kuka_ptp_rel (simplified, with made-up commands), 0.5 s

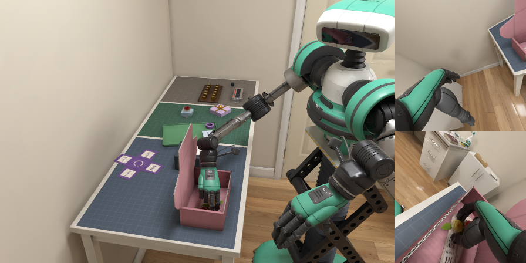R joints 45 16 -56 74 69 -62 -48, 475 48 27, 2 2 -100, 9 100 3, 41, tips 15 19 124, 24 74 125, 6 75 126, -10 40 64, -21 39 57. L joints -1 51 46 119 64 -103 0, 359 476 316, 0 0 -100, -100 0 0, 96, tips 15 12 123, 21 -106 124, 4 -106 125, -13 -107 122, -28 -104 102. Torso joints 353. Base. Camera 652 959 888, -11 -85 -51, -99 14 -2

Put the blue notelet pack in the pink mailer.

R: PTP_REL {A1 0.75, A2 0.61, A3 0.38, A4 2.04, A5 -0.03, A6 -1.43, A7 1.71}
R: GRIP(40.9)
R: SET_little({little_x 0.7, little_y 0.0, little_z 2.2})
